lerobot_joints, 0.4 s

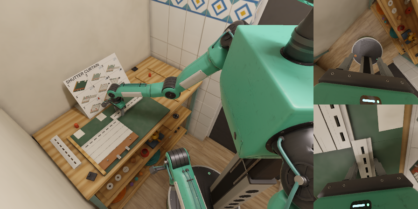R joints 32 12 7 43 7 -77 116, 641 -420 23, 0 0 -100, 77 -63 0, 49. L joints 18 29 -67 123 28 -102 73, 303 81 167, 0 0 -100, 0 -100 0, 74. Torso joints 945. Base. Camera 377 347 980, 0 -66 -75, -100 0 0
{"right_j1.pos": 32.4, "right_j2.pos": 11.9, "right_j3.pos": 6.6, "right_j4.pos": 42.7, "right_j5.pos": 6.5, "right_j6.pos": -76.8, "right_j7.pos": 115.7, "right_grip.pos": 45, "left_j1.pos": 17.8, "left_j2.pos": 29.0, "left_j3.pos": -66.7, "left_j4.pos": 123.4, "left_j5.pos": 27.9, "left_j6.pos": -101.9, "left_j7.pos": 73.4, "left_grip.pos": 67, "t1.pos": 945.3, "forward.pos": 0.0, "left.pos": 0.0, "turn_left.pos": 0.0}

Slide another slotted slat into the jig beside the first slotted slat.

{"right_j1.pos": 36.1, "right_j2.pos": 10.1, "right_j3.pos": 5.6, "right_j4.pos": 37.2, "right_j5.pos": 5.2, "right_j6.pos": -74.5, "right_j7.pos": 117.2, "right_grip.pos": 36, "left_j1.pos": 17.8, "left_j2.pos": 29.0, "left_j3.pos": -66.7, "left_j4.pos": 123.3, "left_j5.pos": 27.9, "left_j6.pos": -101.9, "left_j7.pos": 73.3, "left_grip.pos": 67, "t1.pos": 945.2, "forward.pos": 0.0, "left.pos": 0.1, "turn_left.pos": 0.0}
